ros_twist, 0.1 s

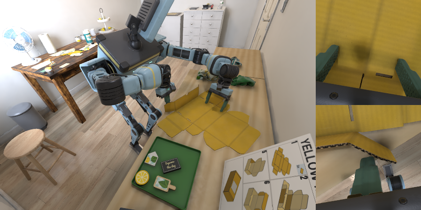R 426 -54 35, 18 -3 -98, -9 -100 1, 0. L 641 112 17, -5 -34 -94, -99 16 0, 91. Base. Camera 836 -555 594, -53 54 -66, 75 66 -7

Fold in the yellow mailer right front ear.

right_twist: {linear: {x: 0.091, y: -0.121, z: -0.010}, angular: {x: 0.01, y: -0.07, z: -0.22}}
right_gripper: {position: 0.000}
left_twist: {linear: {x: 0.000, y: 0.000, z: 0.000}, angular: {x: 0.00, y: 0.00, z: 0.00}}
left_gripper: {position: 0.092}
cmd_vel: {linear: {x: 0.000, y: 0.000}, angular: {z: 0.00}}
